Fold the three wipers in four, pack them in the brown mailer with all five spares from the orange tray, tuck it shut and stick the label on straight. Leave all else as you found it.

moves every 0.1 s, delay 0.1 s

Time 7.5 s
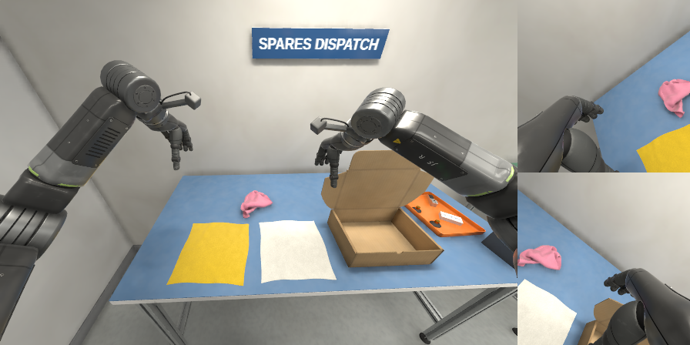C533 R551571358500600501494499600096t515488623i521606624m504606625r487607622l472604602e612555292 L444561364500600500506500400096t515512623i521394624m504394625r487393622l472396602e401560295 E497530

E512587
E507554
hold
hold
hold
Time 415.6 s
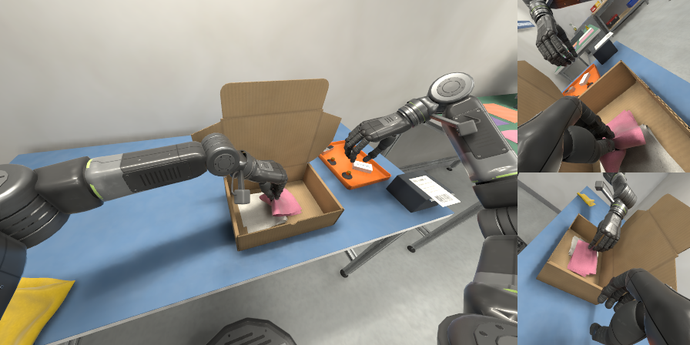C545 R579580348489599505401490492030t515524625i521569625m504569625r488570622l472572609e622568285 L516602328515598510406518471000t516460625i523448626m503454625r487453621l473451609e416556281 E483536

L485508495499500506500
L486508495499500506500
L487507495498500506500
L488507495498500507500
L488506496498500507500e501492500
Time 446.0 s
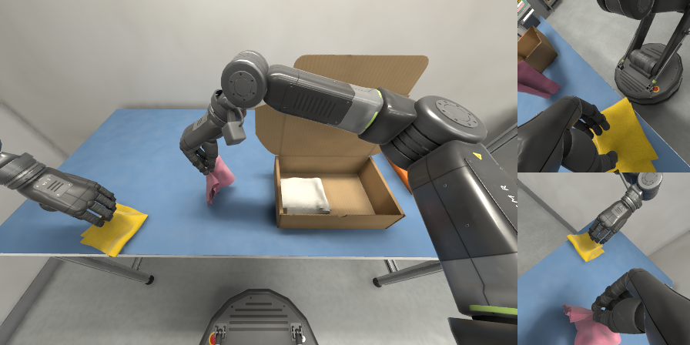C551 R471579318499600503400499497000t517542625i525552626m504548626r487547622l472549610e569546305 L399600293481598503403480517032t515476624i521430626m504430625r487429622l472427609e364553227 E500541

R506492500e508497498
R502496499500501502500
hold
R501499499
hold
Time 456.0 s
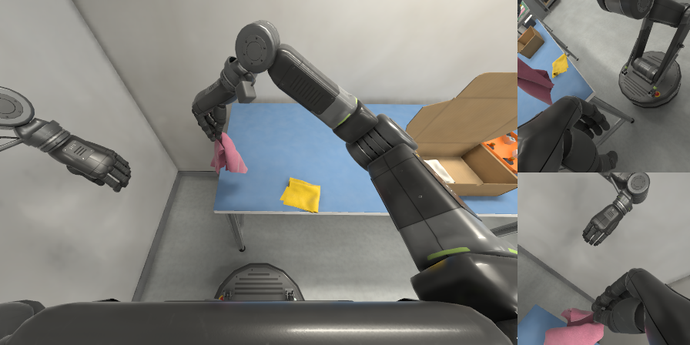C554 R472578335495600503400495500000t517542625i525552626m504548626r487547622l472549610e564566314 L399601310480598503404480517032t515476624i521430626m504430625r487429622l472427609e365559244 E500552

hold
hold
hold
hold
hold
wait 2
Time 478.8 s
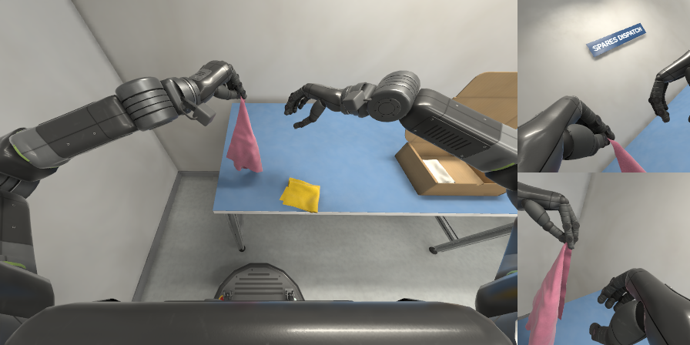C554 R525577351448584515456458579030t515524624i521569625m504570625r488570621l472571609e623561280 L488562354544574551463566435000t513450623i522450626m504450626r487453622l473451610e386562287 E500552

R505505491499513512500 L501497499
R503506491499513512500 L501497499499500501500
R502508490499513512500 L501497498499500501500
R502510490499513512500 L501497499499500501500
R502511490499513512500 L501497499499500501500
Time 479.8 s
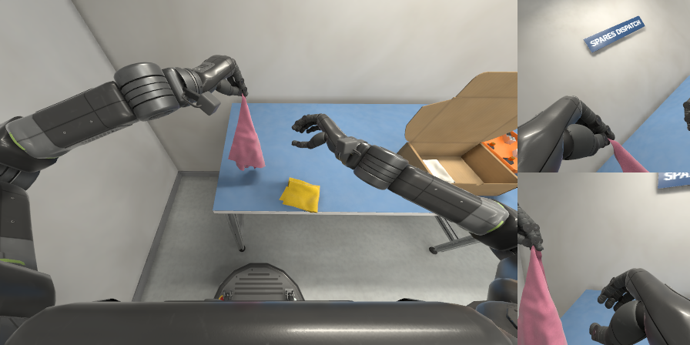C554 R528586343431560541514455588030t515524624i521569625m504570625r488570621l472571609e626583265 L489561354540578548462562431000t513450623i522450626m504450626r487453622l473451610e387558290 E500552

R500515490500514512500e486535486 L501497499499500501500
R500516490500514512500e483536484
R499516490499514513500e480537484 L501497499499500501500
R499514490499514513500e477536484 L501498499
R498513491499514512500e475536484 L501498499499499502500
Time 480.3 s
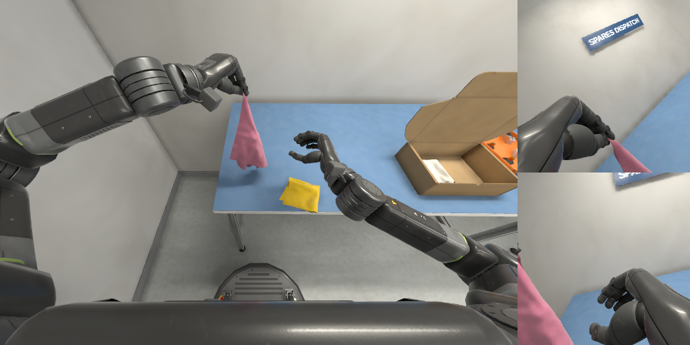C554 R528593339431547555540461583030t515524624i521569625m504570625r488570621l472571609e619600257 L490560354539579546461560430000t513450623i522450626m504450626r487453622l473451610e388557291 E500552

R497513492499514511500e472534485 L501498500
R495513492499513511500
R494513492499513511500 L501498500499500501500
R493512493499513511500
R493511493499512511500 L501498499
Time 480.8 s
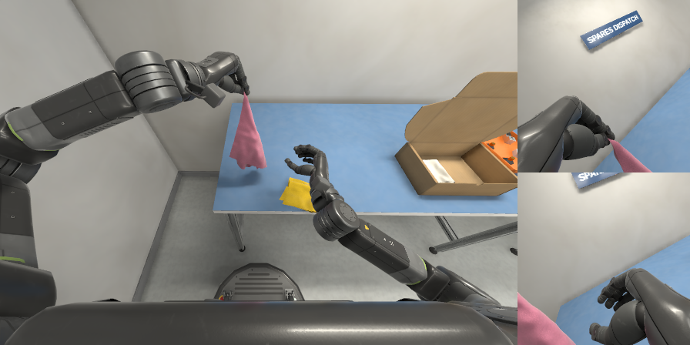C554 R527600336438534571567475570030t515524624i521569625m504570625r488570621l472571609e606616249 L491559354537581545460558429000t513450623i522450626m504450626r487453622l473451610e389555292 E500552

R492511494500511510500 L501499499
R492511494500511509500 L502498499499500501500
R492510495499511509500e470516490
R493509495499510509500
R493509496499509508500 L501499500
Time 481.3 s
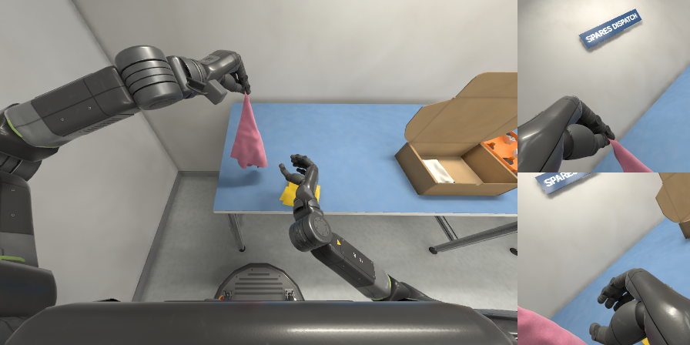C554 R524605333448525582582488556030t515524624i521569625m504570625r488570621l472571609e590627242 L491559354537582545460557428000t513450623i522450626m504450626r487453622l473451610e390554293 E500552

R493509496499508508500e478509495 L502499500
R493507496500508507500e482506499 L502499500499500501500
R495506497500507506500
R497504498500505504500
R499502499
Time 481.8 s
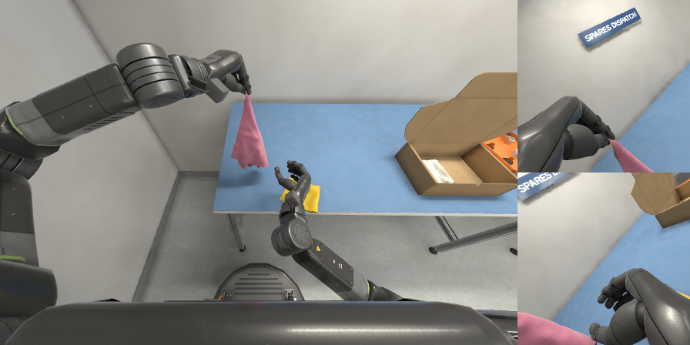C554 R521609332457520588590499544030t515524624i521569625m504570625r488570621l472571609e579631240 L492559354536582544459556428000t513450623i522450626m504450626r487453622l473451610e391554293 E500552

hold
hold
L501499500
hold
L501499501
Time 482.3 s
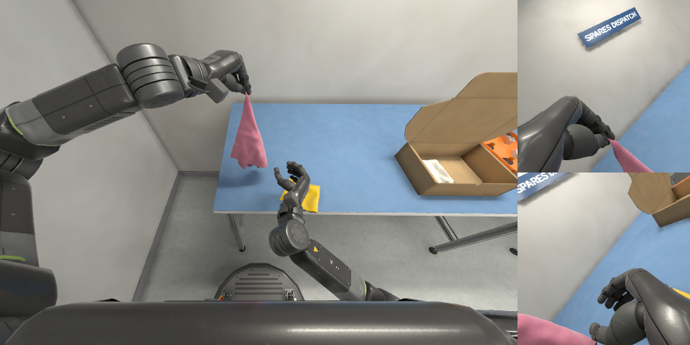C554 R521609332458519588590500543030t515524624i521569625m504570625r488570621l472571609e578632239 L492559354536582544460556428000t513450623i522450626m504450626r487453622l473451610e391554293 E500552

R501500501
hold
hold
L501499500
hold
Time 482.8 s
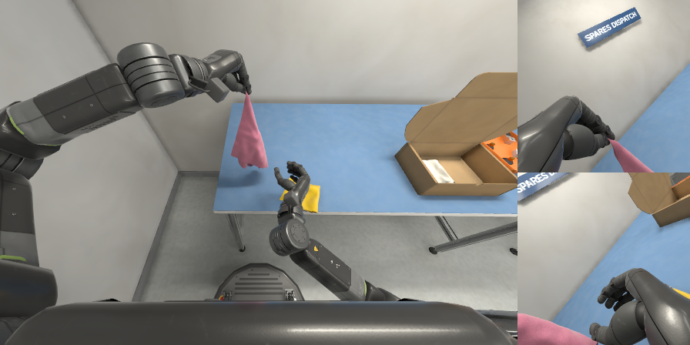C554 R521610332458520588590500543030t515524624i521569625m504570625r488570621l472571609e578632239 L492559355536582544459556428000t513450623i522450626m504450626r487453622l473451610e391554294 E500552

hold
L501499499499496500500
L501499499497493500500
L502499499496491500500
L502499500496490500500
L502499500496488500500e513492510
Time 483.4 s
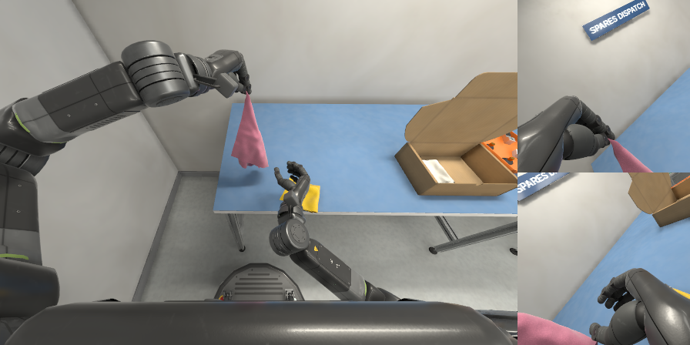C554 R521610332458520588590500543030t515524624i521569625m504570625r488570621l472571609e578632239 L492559354532584544467553422000t513450623i522450626m504450626r487453622l473451610e393553295 E500552

L501499500495487499500
L501499499494487499500
L501499499494486499500
L502499500494485499500
L502499500494485499500
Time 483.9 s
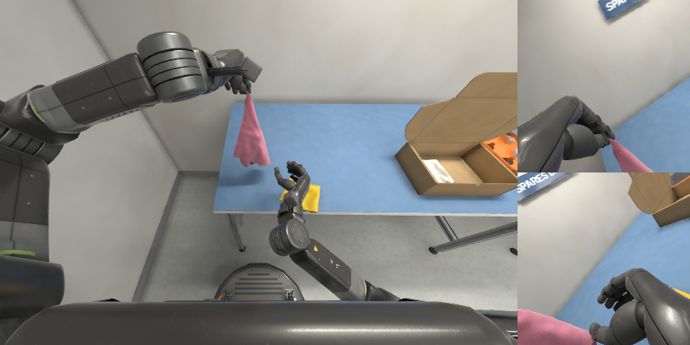C554 R521609332458520588590500543030t515524624i521569625m504570625r488570621l472571609e578632239 L492559354524587542486546412000t513450623i522450626m504450626r487453622l473451610e400550300 E500552

L502498500494484498500
L501499500494484498500
L501499500494483498500
L501499500494483498500e520489509
L501499500494483497500
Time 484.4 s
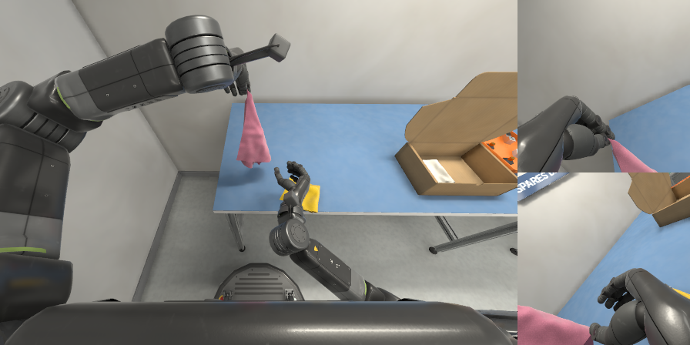C554 R521609332458520588590500543030t515524624i521569625m504570625r488570621l472571609e578632239 L492559354517591539510538408000t513450623i522450626m504450626r487453622l473451610e410547306 E500552

L501499500495482497500
L501499500495482497500e523489507
L501499499494482497500e519481504
L500499500494482497500e517478503
R500499499 L501499500495482497500e518478501
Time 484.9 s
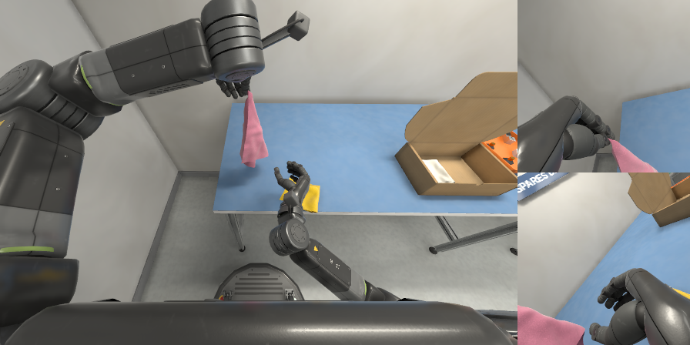C554 R521610332458520588590500543030t515524624i521569625m504570625r488570621l472571609e578632239 L492559354511593534539527412000t513450623i522450626m504450626r487453622l473451610e420541309 E500552

L501500500496482496500e519481501
L500498500496482496500e517482500
L500498500496482495500e516482499
L500500500496482495500e515485499
L499499500497482495500e515487499
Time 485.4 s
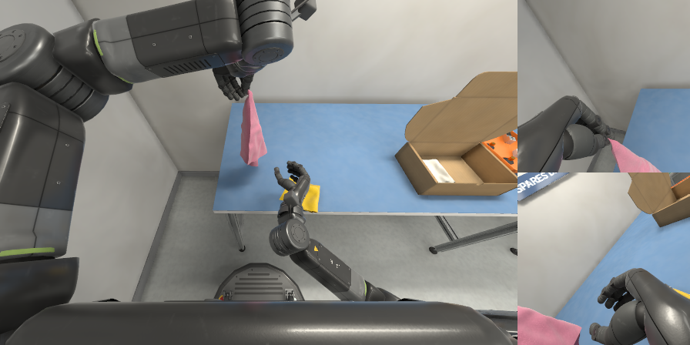C554 R521609332458520588590500543030t515524624i521569625m504570625r488570621l472571609e578632239 L492559354508595529568516429000t513450623i522450626m504450626r487453622l473451610e428531309 E500552

L499499499497482495500e514486498
L499500499497483495500e513485497
L500498500498484494500e511484496
L500499500498484494500e510486496
L500499499498484494500e510487496
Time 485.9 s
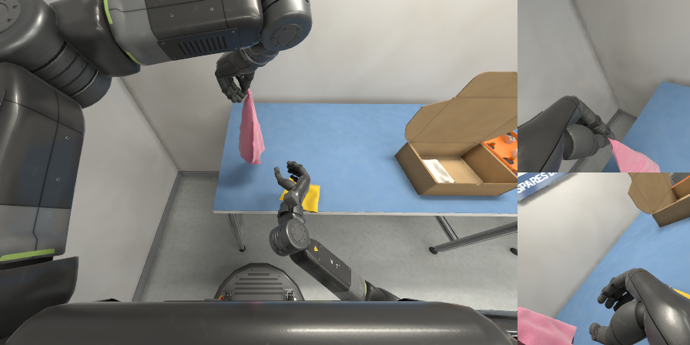C554 R521609332458519588590500543030t515524624i521569625m504570625r488570621l472571609e577632239 L492559354509596528587506451000t513450623i522450626m504450626r487453622l473451610e435524308 E500552

L499499499498485495500e510490497
L499500499499486495500e508491497
L500500500499486495500
L500499500499487495500e508494498
L500499500499488496500e507491496
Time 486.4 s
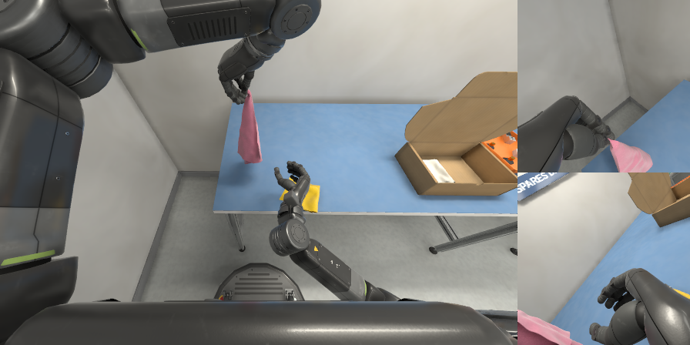C554 R521609332458519588590500543030t515524624i521569625m504570625r488570621l472571609e578632239 L492560354510596528597497475000t513450623i522450626m504450626r487453622l473451610e439519307 E500552

L499499499499489496500e506488495
L499499499499490496500e505491496
L499499499500491497500
L499499499500494498500
Li496520488
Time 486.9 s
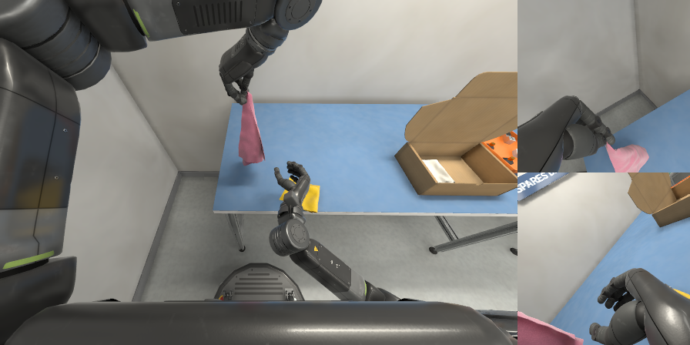C554 R521610332458520588590500543030t515524624i521569625m504570625r488570621l472571609e578632239 L492560354511595529599491492000t511448622i522455624m503447627r487453622l473451610e442516305 E500552

hold
Lm502517491
Lt509465478i497517490
hold
hold
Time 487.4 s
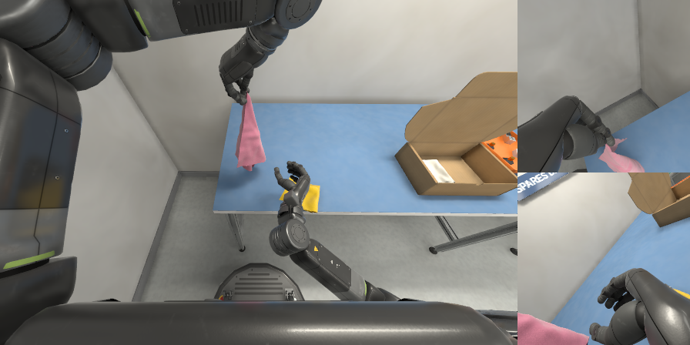C554 R521609332458520588590500543030t515524624i521569625m504570625r488570621l472571609e578632239 L492560354511595528599490493000t512447622i521457623m503448627r487453622l473451610e442516305 E500552

L499500499i497518490
Le499497498
hold
hold
hold
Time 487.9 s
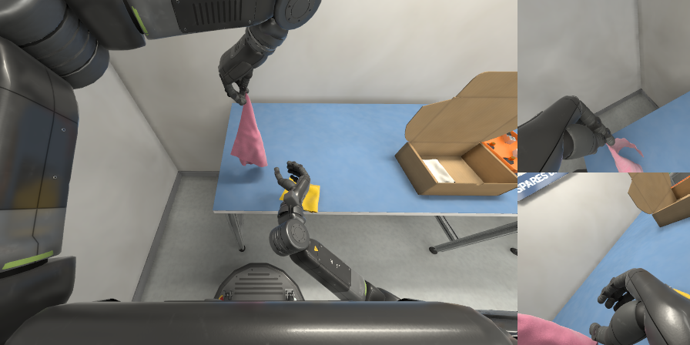C554 R521609332458520588590500543030t515524624i521569625m504570625r488570621l472571609e578632239 L492560354511595528599490493000t512446622i521456623m503447627r487453622l473451610e442515305 E500552

hold
hold
hold
Lt508468479
hold
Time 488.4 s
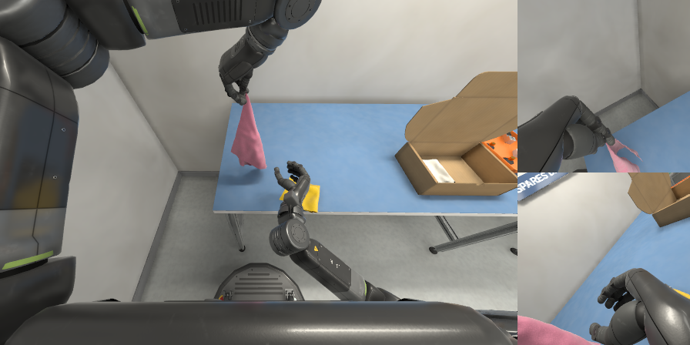C554 R521609332458519588590500543030t515524624i521569625m504570625r488570621l472571609e577632239 L492560354511595528599490493000t512445621i521456623m502447627r487453622l473451610e442515305 E500552

hold
L499499500
hold
hold
hold
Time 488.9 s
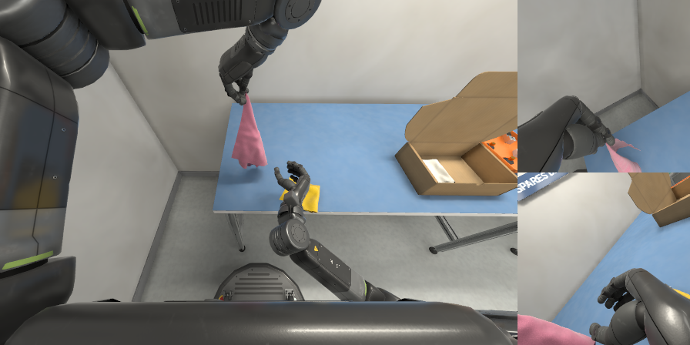C554 R521609332458519588590500543030t515524624i521569625m504570625r488570621l472571609e577632239 L492560354511595528599490493000t512445621i521456623m502447627r487453622l473451610e442515305 E500552

hold
hold
hold
hold
hold
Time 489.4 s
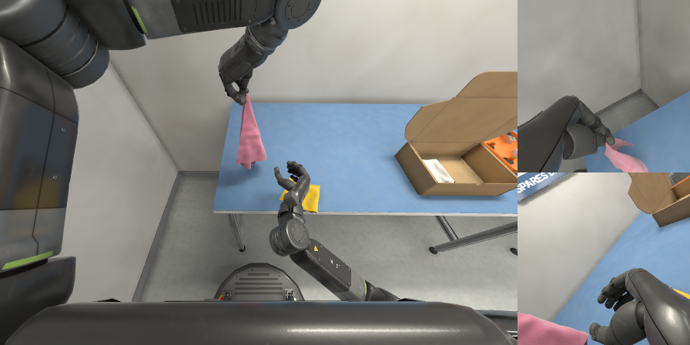C554 R521609332458520588590500543030t515524624i521569625m504570625r488570621l472571609e577632239 L491560354511595528599490493000t512445621i521456623m502447627r487453622l473451610e442515305 E500552

hold
hold
hold
hold
hold
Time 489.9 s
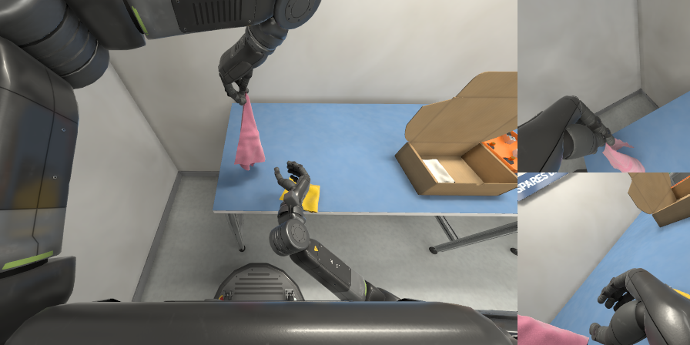C554 R521609332458520588590500543030t515524624i521569625m504570625r488570621l472571609e577632239 L491560354511595528599490493000t512445621i521456623m502447627r487453622l473451610e442515305 E500552

hold
hold
hold
hold
hold
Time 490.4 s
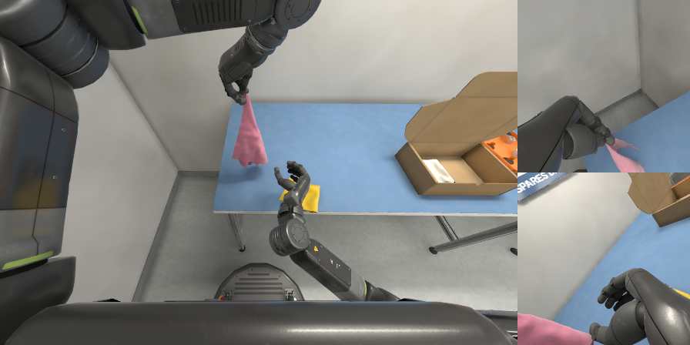C554 R521609332458520588590500543030t515524624i521569625m504570625r488570621l472571609e577632239 L491560354511595528599490493000t512445621i521456623m502447627r487453622l473451610e442515305 E500552

hold
hold
hold
hold
hold
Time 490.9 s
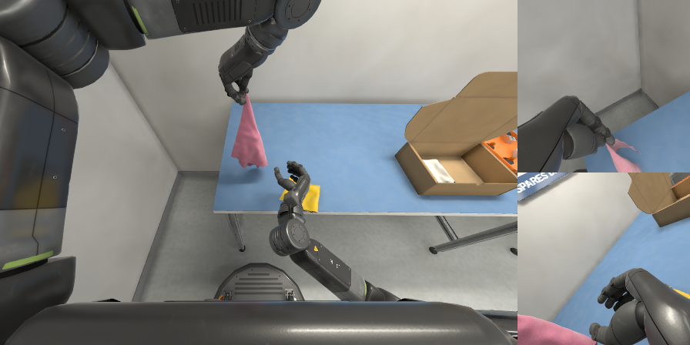C554 R521609332458520588590500543030t515524624i521569625m504570625r488570621l472571609e577632239 L491560354511595528599490493000t512445621i521456623m502447627r487453622l473451610e442515305 E500552

hold
hold
hold
hold
hold
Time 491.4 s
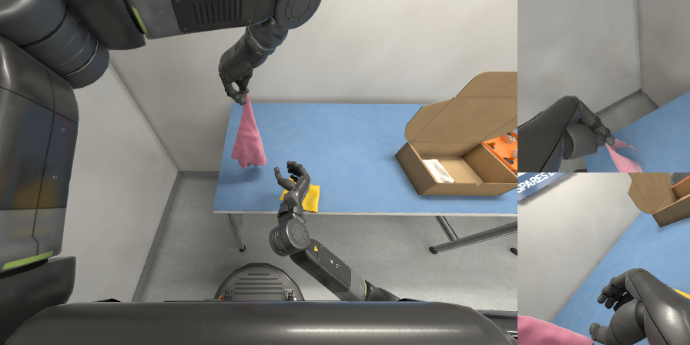C554 R521609332458520588590500543030t515524624i521569625m504570625r488570621l472571609e577632239 L491560354511595528599490493000t512445621i521456623m502447627r487453622l473451610e442515305 E500552

hold
hold
hold
hold
hold
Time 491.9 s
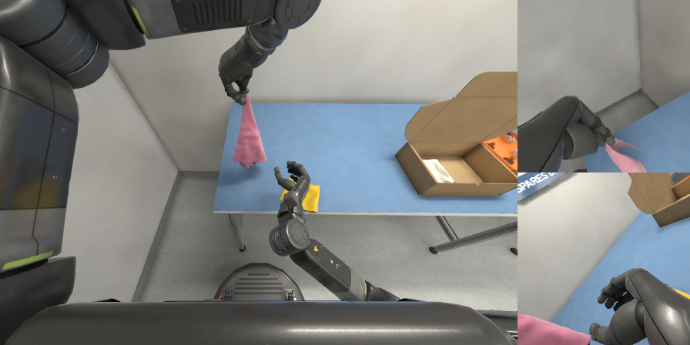C554 R521609332458520588590500543030t515524624i521569625m504570625r488570621l472571609e577632239 L491560354511595528599490493000t512445621i521456623m502447627r487453622l473451610e442515305 E500552

hold
hold
hold
hold
hold
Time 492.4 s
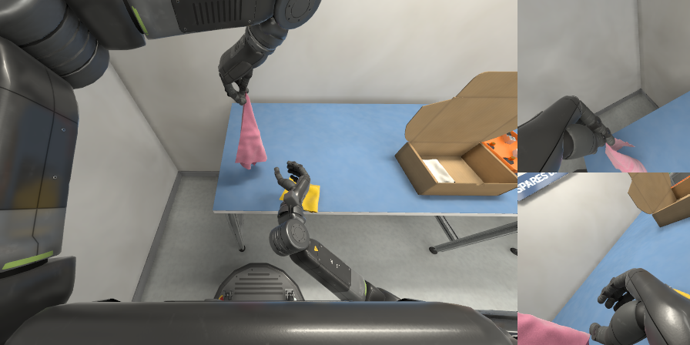C554 R521609332458519588590500543030t515524624i521569625m504570625r488570621l472571609e577632239 L491560354511595528599490493000t512445621i521456623m502447627r487453622l473451610e442515305 E500552

hold
hold
hold
hold
hold
hold
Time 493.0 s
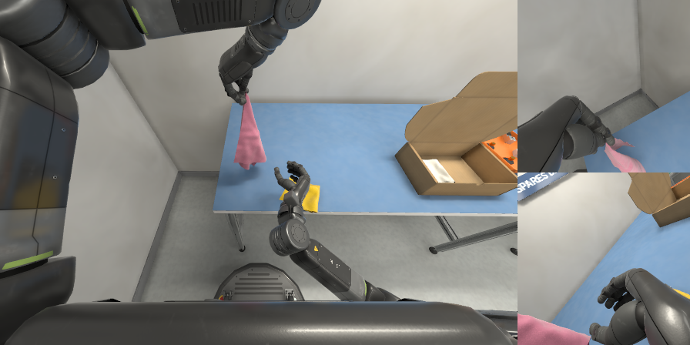C554 R521609332458520588590500543030t515524624i521569625m504570625r488570621l472571609e577632239 L491560354511595528599490493000t512445621i521456623m502447627r487453622l473451610e442515305 E500552

hold
hold
hold
hold
hold
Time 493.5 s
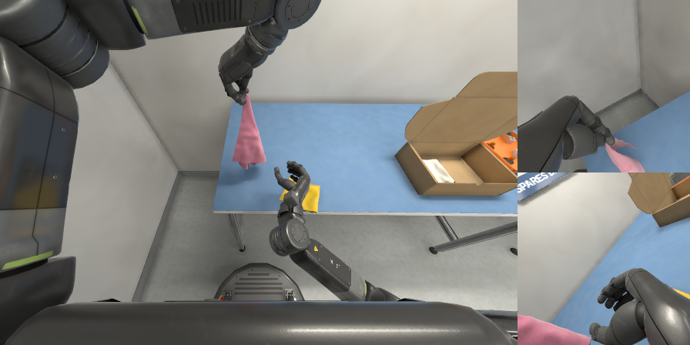C554 R521609332458520588590500543030t515524624i521569625m504570625r488570621l472571609e577632239 L491560354511595528599490493000t512445621i521456623m502447627r487453622l473451610e442515305 E500552

hold
hold
hold
hold
hold
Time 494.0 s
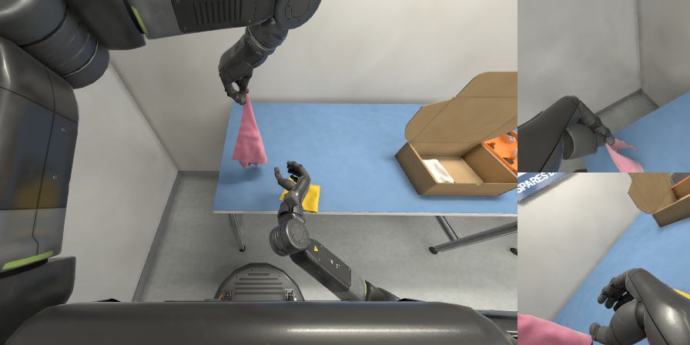C554 R521609332458520588590500543030t515524624i521569625m504570625r488570621l472571609e577632239 L491560354511595528599490493000t512445621i521456623m502447627r487453622l473451610e442515305 E500552

hold
hold
hold
hold
hold
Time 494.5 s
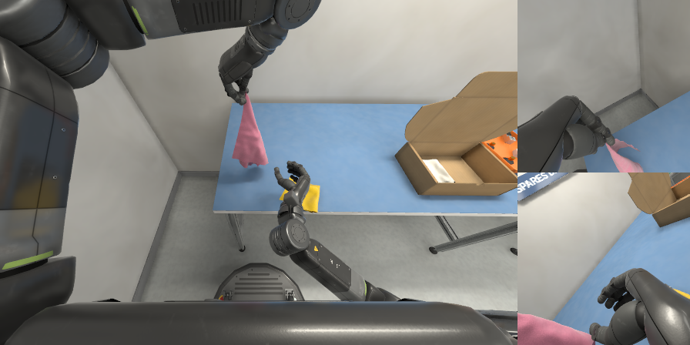C554 R521609332458520588590500543030t515524624i521569625m504570625r488570621l472571609e577632239 L491560354511595528599490493000t512445621i521456623m502447627r487453622l473451610e442515305 E500552

hold
L500499499500501500500
L500499499501502501500e500494497
L499499499501503501500e500490495
L499499499501503502500e500489494
L499499499501505502500
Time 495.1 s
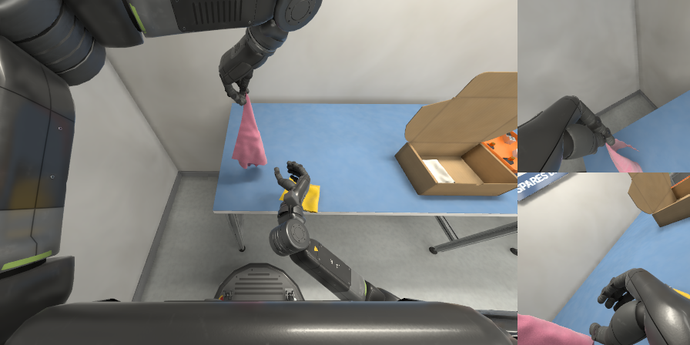C554 R521609332458519588590500543030t515524624i521569625m504570625r488570621l472571609e578632239 L492560354511595529599491491000t512445621i521456623m502447627r487453622l473451610e442513304 E500552

L500499499502506503500e499491494
L500499499503508503500e499488492
L499499499503509503500
L499498499503510504500
L499499500503511504500
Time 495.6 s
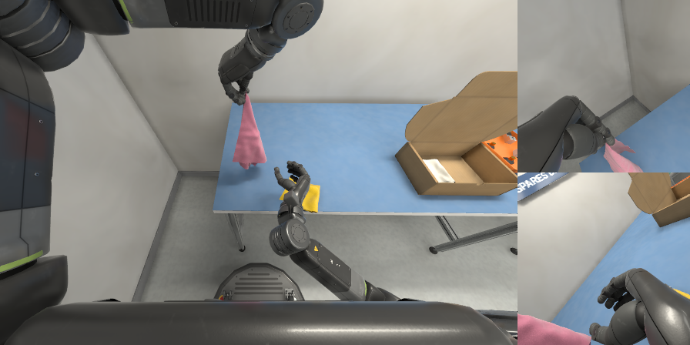C554 R521609332458520588590500543030t515524624i521569625m504570625r488570621l472571609e577632239 L492559354510595531598496479000t512445621i521456623m502447627r487453622l473451610e441508301 E500552

L499499500503512504500
L499500499503512504500
L499499499504513504500
L500499499504515504500e489494495
L499499499504515503500
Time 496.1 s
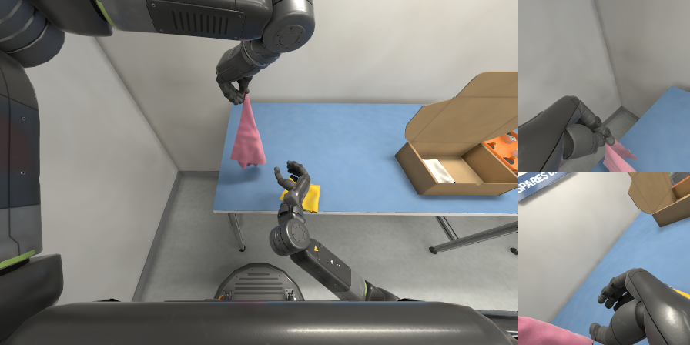C554 R521609332458519588590500543030t515524624i521569625m504570625r488570621l472571609e577632239 L492559354510593534592505460000t512445621i521456623m502447627r487453622l473451610e438507300 E500552

L499499499504516503500
L499499499504516502500
L499499500503517502500
L499499500503518501500
L498500500503518501500
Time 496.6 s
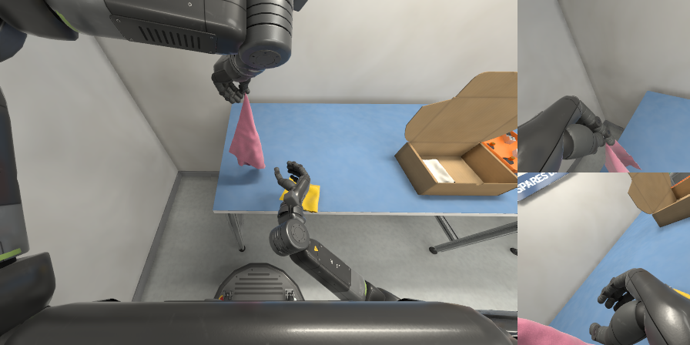C554 R521609332458519588590500543030t515524624i521569625m504570625r488570621l472571609e578632239 L492559354515592537577512437000t512445621i521456623m502447627r487453622l473451610e430506298 E500552

L498500499503519500500
L498500500503519500500
L498499500503519499500
L498499500502519498500
L498499500502520497500
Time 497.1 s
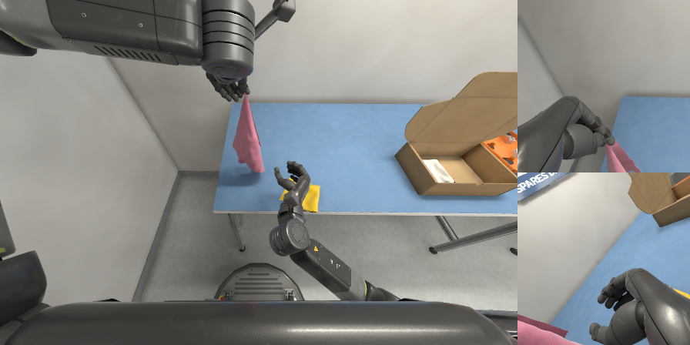C554 R521609332457520588590500543030t515524624i521569625m504570625r488570621l472571609e578632239 L491560354526590535553517417000t512445621i521456623m502447627r487453622l473451610e417509296 E500552

L499500501501520496500
L499500501500520496500
L499499501500520497500
L499500501500519497500
L499499501500519497500
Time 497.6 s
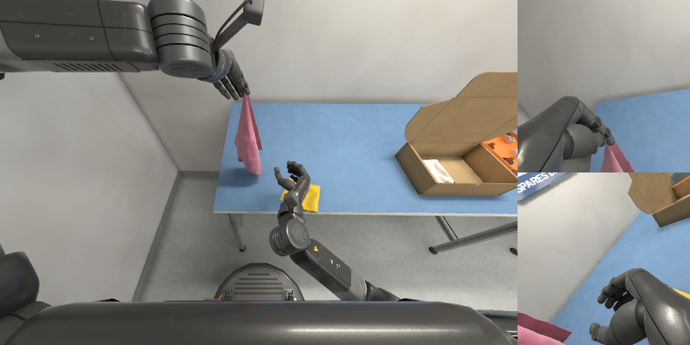C554 R521609332458520588590500543030t515524624i521569625m504570625r488570621l472571609e578632239 L491560354541588524523516404000t512445621i521456623m502447627r487453622l473451610e403517292 E500552

L499499501499518498500e484510493
L499499502499518499500
L500499502498517499500
L501500501498517499500
L500499501499516499500
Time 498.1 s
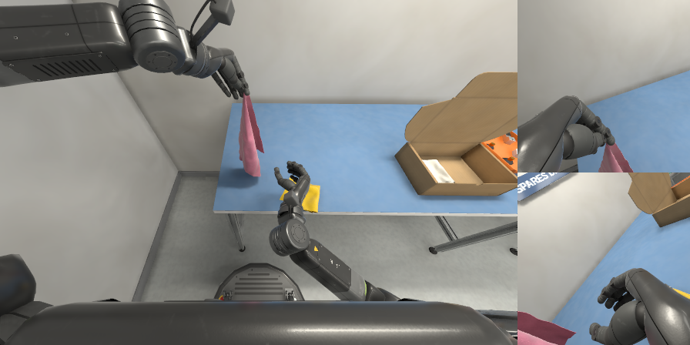C554 R521609332458519588590500543030t515524624i521569625m504570625r488570621l472571609e578632239 L491560355548587511496514401000t512445621i521456623m502447627r487453622l473451610e395523290 E500552

L500499501499516499500
L500499502499515499500
L500499502499515499500
L501499501499514499500
L501499501498513499500
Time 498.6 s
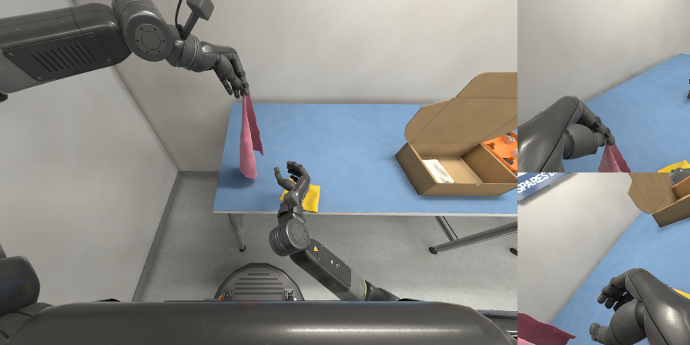C554 R521609332458520588590500543030t515524624i521569625m504570625r488570621l472571609e578632239 L491560355551586494467512406000t512445621i521456623m502447627r487453622l473451610e394529291 E500552

L501500500498511500500
L501500500499510500500e504508506
L501499500500509499500
L501499500499508499500
L501499500499507499500
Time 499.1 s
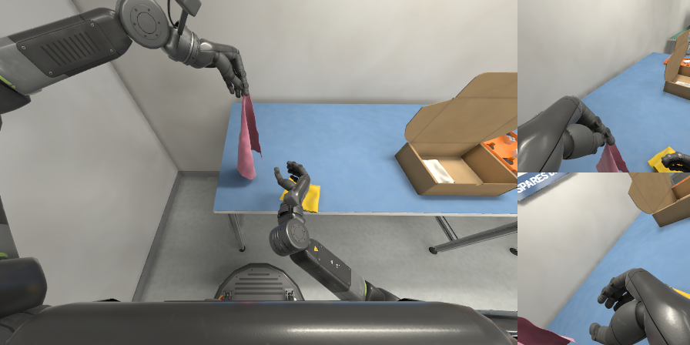C554 R521609332458520588590500543030t515524624i521569625m504570625r488570621l472571609e578632239 L491560355549585482450511414000t512445621i521456623m502447627r487453622l473451610e395534294 E500552

L501499500499505500500
L501499500500503500500
L500500500500502500500
hold
hold
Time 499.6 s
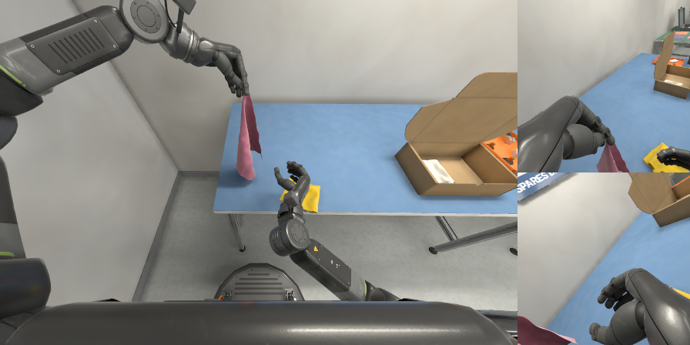C554 R521610332458520588590500543030t515524624i521569625m504570625r488570621l472571609e578632239 L491560355548585477444510418000t512445621i521456623m502447627r487453622l473451610e396537296 E500552

hold
hold
hold
L502498499
hold
